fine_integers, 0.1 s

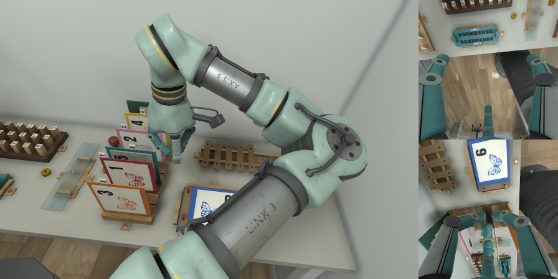R 358 -375 202, 0 0 -100, -44 90 0, 17, tips 0 -17 147, 14 8 147, -14 8 146. L 483 165 328, 0 0 -100, 0 -100 0, 142, tips 0 82 147, 71 -41 147, -71 -41 147. Base. Camera 13 -316 595, 65 -26 -71, -32 -94 5
35803,-37452,20239,-7149,30538,8,1688,0,-1666,14690,1434,771,14663,-1434,792,14638,48333,16526,32762,-31402,-17,28,14210,0,8201,14657,7109,-4105,14653,-7109,-4104,14653,0,0,0

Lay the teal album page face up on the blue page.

37909,-34464,20385,-10563,29541,37,1745,0,-1675,14689,1461,800,14678,-1462,820,14653,48361,16541,32763,-31413,-22,16,14210,0,8202,14656,7109,-4105,14653,-7109,-4104,14653,-23,5,-1
